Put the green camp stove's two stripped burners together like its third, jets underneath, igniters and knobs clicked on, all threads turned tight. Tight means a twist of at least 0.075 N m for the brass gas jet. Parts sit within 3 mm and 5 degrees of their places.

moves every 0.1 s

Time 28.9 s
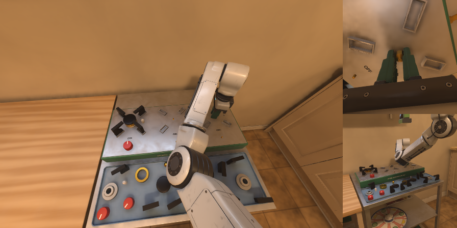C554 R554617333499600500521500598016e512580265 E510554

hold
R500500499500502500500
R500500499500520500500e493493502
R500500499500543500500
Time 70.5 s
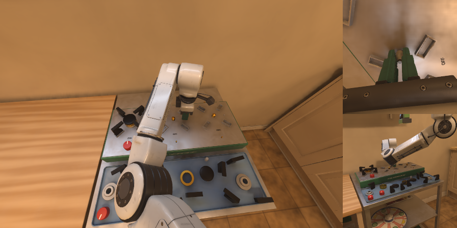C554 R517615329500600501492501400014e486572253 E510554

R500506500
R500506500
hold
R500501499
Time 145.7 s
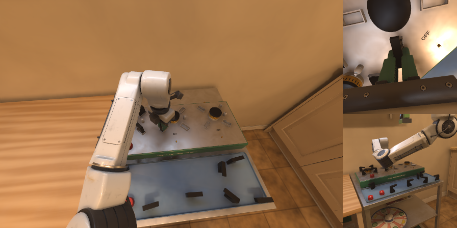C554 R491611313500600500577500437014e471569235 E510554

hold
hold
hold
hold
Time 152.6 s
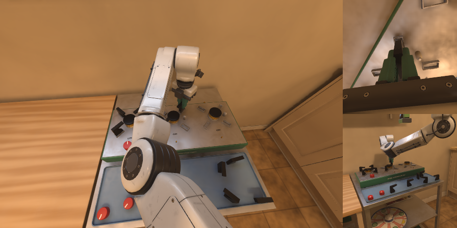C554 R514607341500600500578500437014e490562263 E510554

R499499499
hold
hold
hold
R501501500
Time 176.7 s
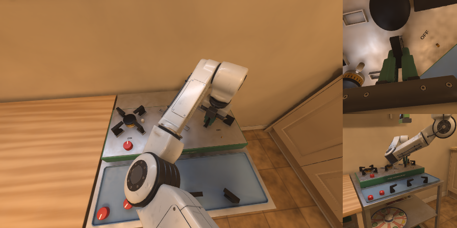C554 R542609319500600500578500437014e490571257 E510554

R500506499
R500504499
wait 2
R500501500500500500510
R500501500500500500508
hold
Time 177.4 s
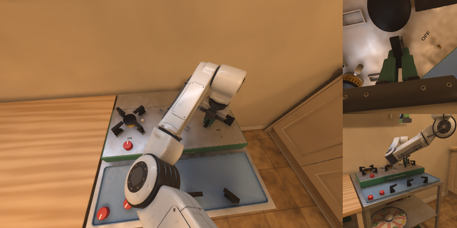C554 R542611319500600500578500437014e490572257 E510554

hold
hold
hold
R500492500
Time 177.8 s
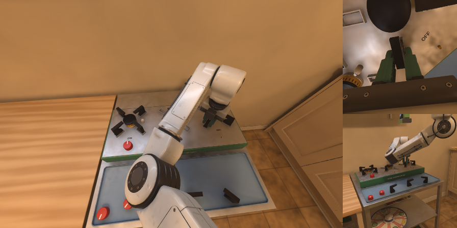C554 R542612319500600500578500437022e491572257 E510554

R500479500
R501472493500497500500
R504474481499492500500
R507483466499483499505
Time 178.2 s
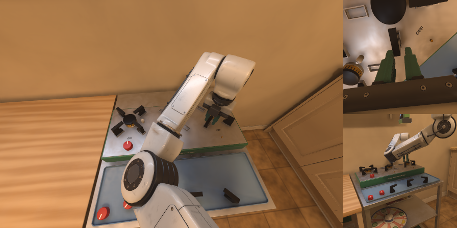C554 R543603317500600500580500440022e489569258 E510554

R510493452500472499500e491514482
R511502444500464500500e487512478
R512507442499460500500e487510478
R512511442499458500500e489511477
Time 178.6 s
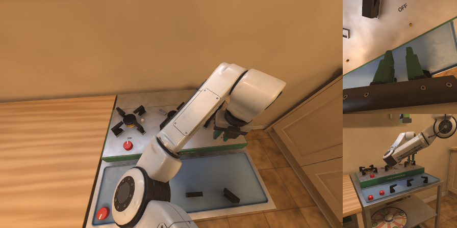C554 R547601296500600501598500478026e485574249 E510554

R512513442499456500500e491514477
R512515442499456500500e494516476
R511518443499457499500e496517475
R511520445499460499500e495513476
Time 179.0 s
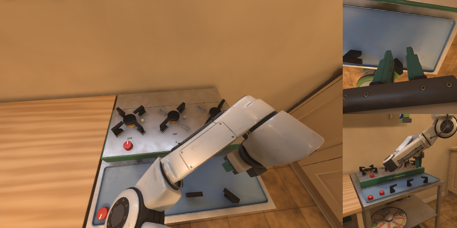C554 R552608269500600501588499547027e482581239 E510554

R511522447499464500500e493506481
R510523454499473500500e492500487
R507522467499485500500e491496492
R504517481499493500500e493495496
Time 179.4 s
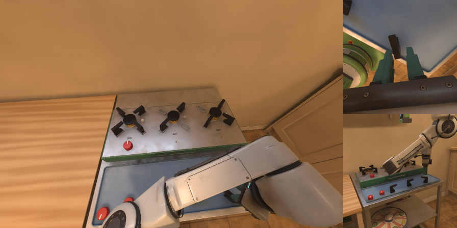C554 R556618251500600501564500577027e479582233 E510554

R502508492e496497498
Re498500500
hold
hold
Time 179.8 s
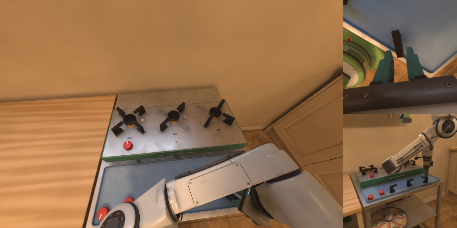C554 R557620248500600500562500579027e478581232 E510554

hold
hold
R499500500
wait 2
R500500500
hold
R500502500
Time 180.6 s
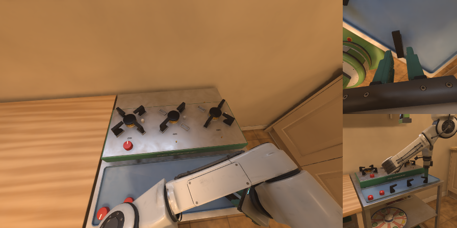C554 R556620249500600500562500578027e478581232 E510554

R500510500
R500519500
R500520500
R500515500
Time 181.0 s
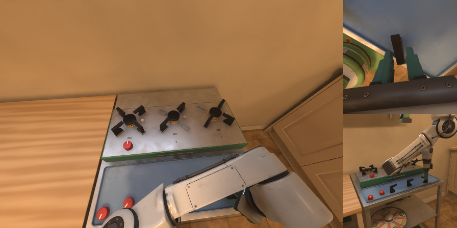C554 R556626249500600500562500578027e477582229 E510554

R500507500
R500502500
hold
R500500500500501500473
hold
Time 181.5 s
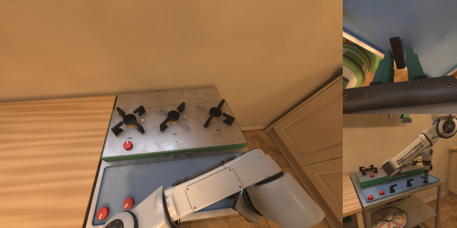C554 R556628249500600500562500578027e477583228 E510554

hold
hold
hold
R500500500
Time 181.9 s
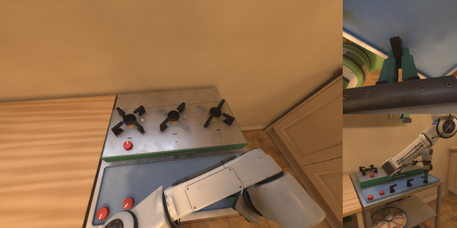C554 R556628249500600500563500578013e477583228 E510554

hold
hold
R494486511e496491506
R487472523e492483511
R479466537e488476512
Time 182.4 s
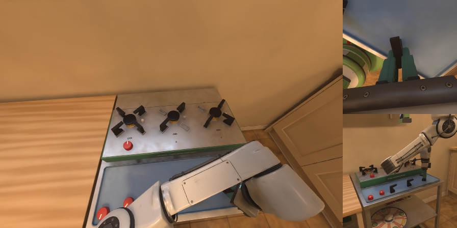C554 R554622253500600500563500578014e475579231 E510554

R473469546e487474510
R470474553e489479507
R469478555501500500500e496490505
R468481556e497489508
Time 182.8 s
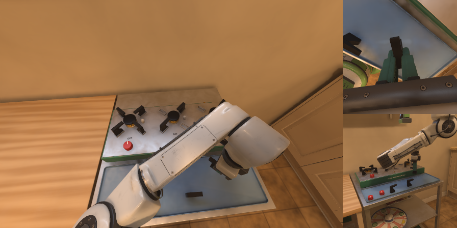C554 R541611275500600500563500578014e472571234 E510554

R467483556e498485512
R467486557e503491514
R467489556e505491516
R468493555e505487519
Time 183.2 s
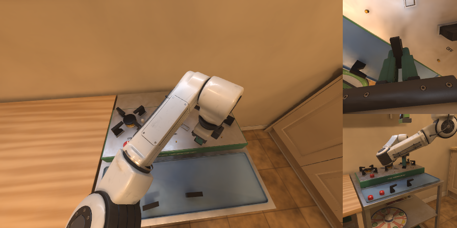C554 R529605296501600500563500578014e472566240 E510554

R470496553e509493519
R477505540e511502514
R486512524
R493510510
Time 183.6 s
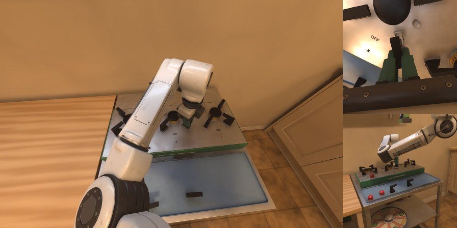C554 R517606316501600500563500578014e476565246 E510554

hold
hold
R501500500
hold
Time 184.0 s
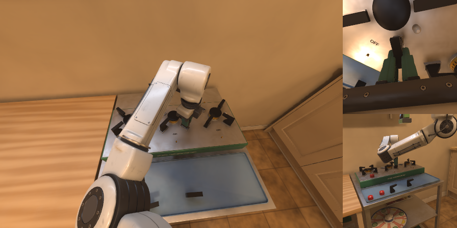C554 R517607316500600500563500578014e476565246 E510554

R501502500
R501504500
R500506500500501500500
R500507500
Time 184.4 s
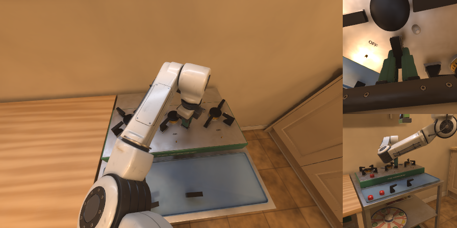C554 R517609316500600500563500578014e476566246 E510554

R500507499
R501507500
R500503500
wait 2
R500501500500500500510
R500501500500500500508
hold
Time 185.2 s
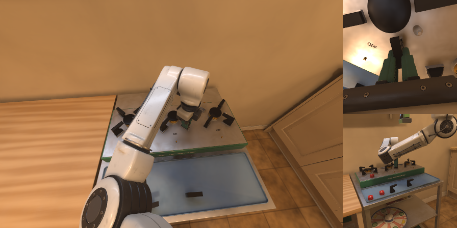C554 R517611316500600500563500577014e476567246 E510554

hold
hold
R500501500
R500493500
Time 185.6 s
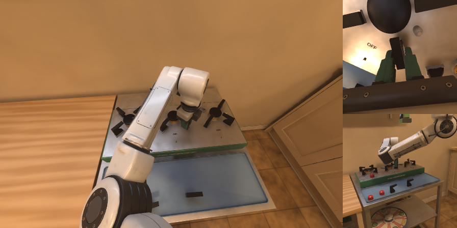C554 R517612316500600500563500577022e477567245 E510554

R500480500
R500474492500498500500
R500479478500495500500
R501490462500490500505
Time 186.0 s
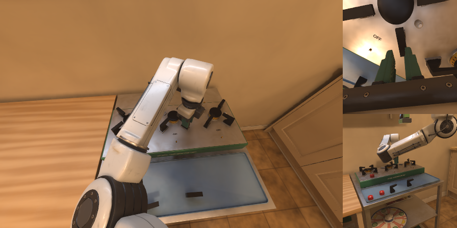C554 R517604312500600500561500579022e474565244 E510554

R500499447500484500500
R500506438500480500500
R500510436499477500500
R501513437499475500500e492522448
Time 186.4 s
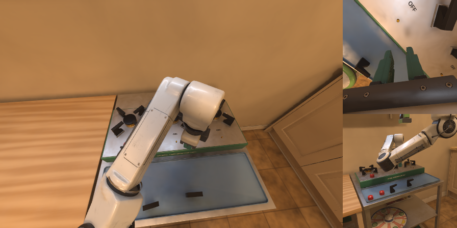C554 R517604292500600501541499591027e470575226 E510554

R501516437499475500500e490513445
R501519437499476499500e492509441
R501522439499478499500e500514437
R501523448499483500500e507516441
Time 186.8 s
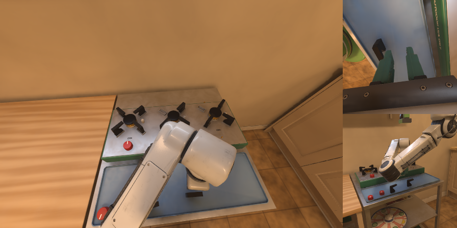C554 R518613262500600501503499600027e468580201 E510554

R501523462499490500500e509513453
R500518478499495500500
R500508491
hold
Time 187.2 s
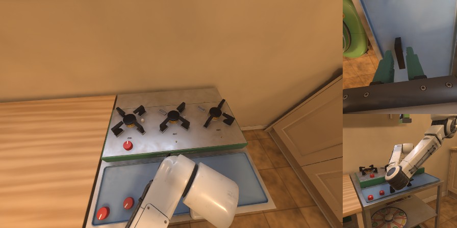C554 R518620252500600501493499600027e470584187 E510554

hold
R500500500
R500506500
R499516499
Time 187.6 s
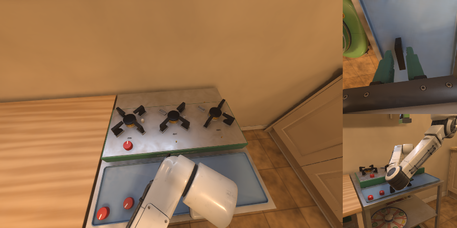C554 R518621251500600500493500600027e471584187 E510554

R499521499
R500518500
R500511500
hold
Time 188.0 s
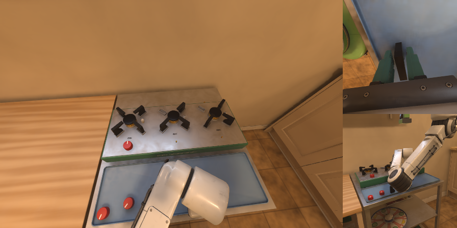C554 R518628251500600500493500600027e472586184 E510554

hold
hold
R500500500500500500473
hold
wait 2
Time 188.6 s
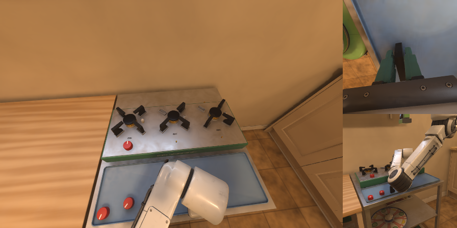C554 R518628251500600500493500600018e472586183 E510554

hold
hold
hold
hold
R502484509500502500500e495497517
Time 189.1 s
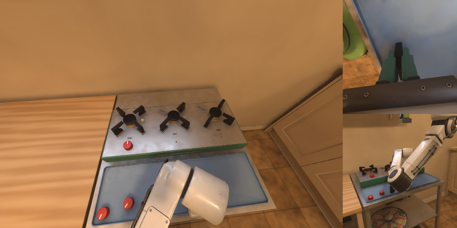C554 R518628251500600500493500600014e472586184 E510554

R505468520500504500500e492494536
R508461533500507500500e484479559
R511462545500510500500e484471571
R513465553500513500500e492472574
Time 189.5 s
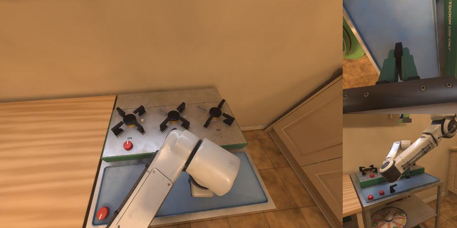C554 R521613264500600500503500600014e467578206 E510554

R514470556501514500500e502475568
R514475558501515500500e510481562
R514477559501515500500e514481558
R514480559501516500500
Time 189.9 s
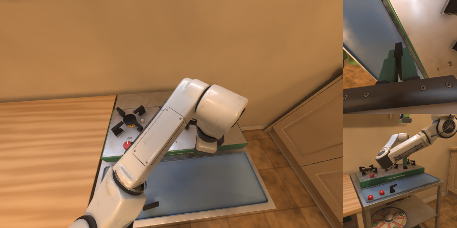C554 R527602289500600500524500597014e470569234 E510554

R513483560501516500500
R514486562501515500500e526483547
R514489562501515500500e534492544
R514494562500515500500e538496541
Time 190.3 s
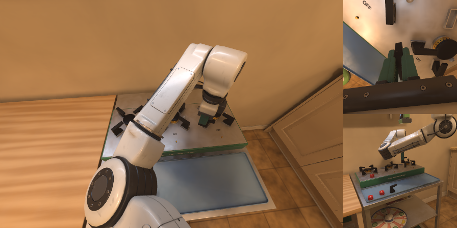C554 R533595315501600500546500589014e481561255 E510554

R513500562501514500500e541497538
R512510561501512501500e542498534
R511520555501510501500e541499528
R506528537501507501500e529504516
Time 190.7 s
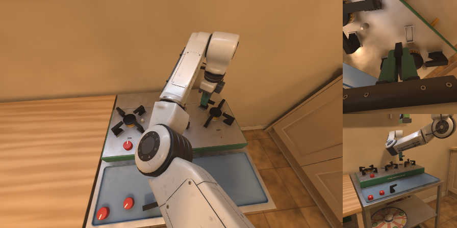C554 R539598340501600499561500579014e499559270 E510554

R502531519
R498522507
hold
hold
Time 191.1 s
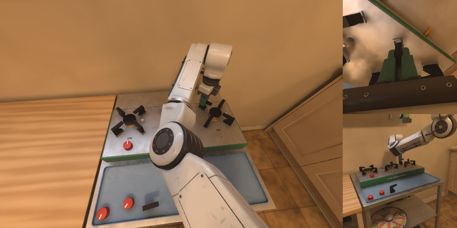C554 R540607345500600500563500578014e503562271 E510554

hold
hold
hold
R499501500
R499503500
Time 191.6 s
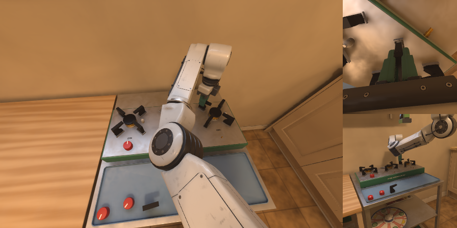C554 R539608345500600500563500578014e503562271 E510554

R500505500
R500506500
R500507500
R499507500
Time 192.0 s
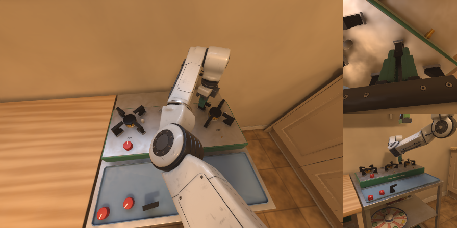C554 R539610345500600500563500578014e503563271 E510554

R500504500
R500501500
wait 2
R500501500500500500510
R499501500500500500508
hold
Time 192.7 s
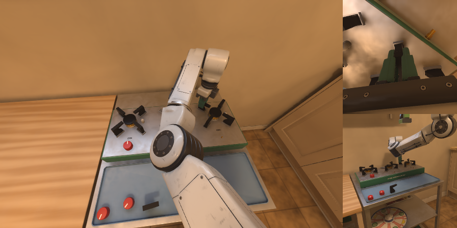C554 R539611345500600500563500578014e503563271 E510554

hold
hold
hold
R501493500
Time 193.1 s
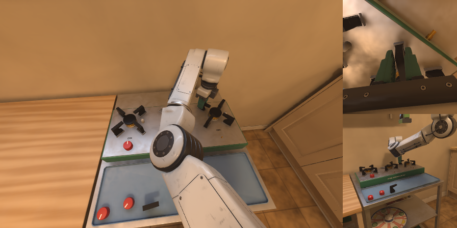C554 R539611345500600500563500578022e503563271 E510554

R501480500
R497474493500499500500
R489479482500498500500
R481488467500495500505
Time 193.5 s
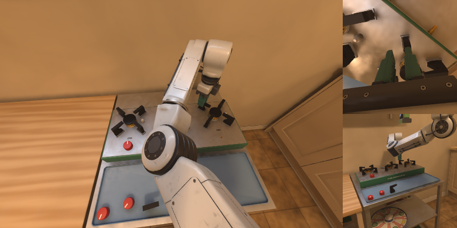C554 R536603340500600500561500579022e500561270 E510554

R473493455500491500500
R469497447500488500500e467527459
R468500444499486500500
R468502444499484500500e470522452
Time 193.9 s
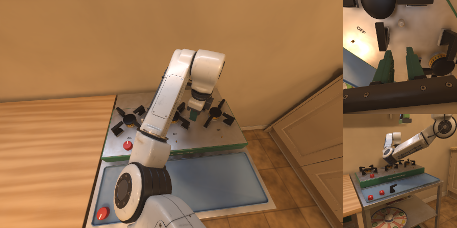C554 R524602318500600501546499589027e486571253 E510554

R467503444499483500500e468512450
R467505444499483500500e468507447
R468506444499482500500e471506445
R468506445499482499500e476507442
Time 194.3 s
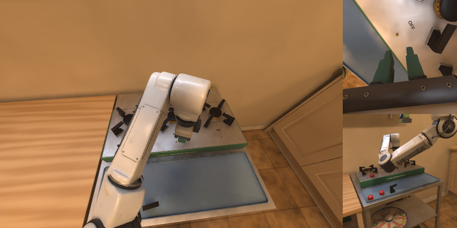C554 R510604294500600501522499598027e473576230 E510554

R468507445499482499500e482507439
R468508445499483500500e483500436
R468509445499483500500e486498433
R467511445499483500500e496503431
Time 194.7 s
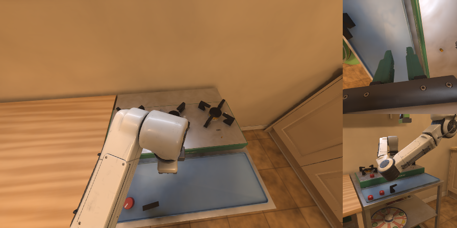C554 R497607271500600501497499600027e466577203 E510554

R468513445499484500500e506509431
R469515446499486500500
R469517448499487500500
R474519456499491500500
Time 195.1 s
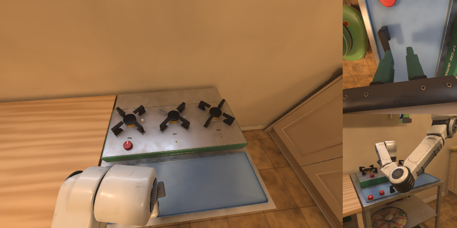C554 R484614249500600501477499597027e471581174 E510554

R482521469500495500500
R490517482
R495508493
R499502499
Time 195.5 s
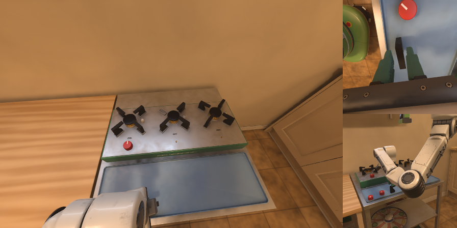C554 R480620243500600501475499597027e477582162 E510554

hold
hold
R500510500
R500519500500501500500
R500520500
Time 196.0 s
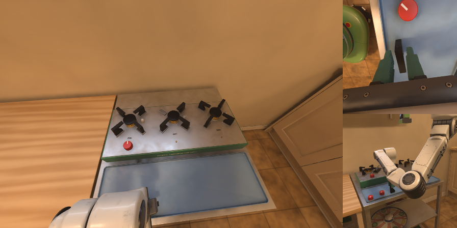C554 R480624243500600501475499597027e478584161 E510554

R500514500
R500507499
hold
R500500500
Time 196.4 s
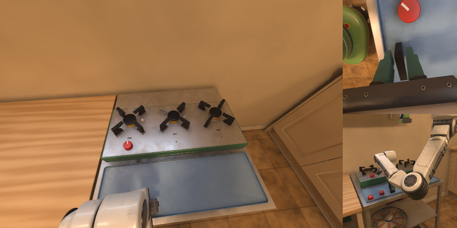C554 R480628242500600501476499597027e480585161 E510554

R500500500500500500473
hold
hold
hold
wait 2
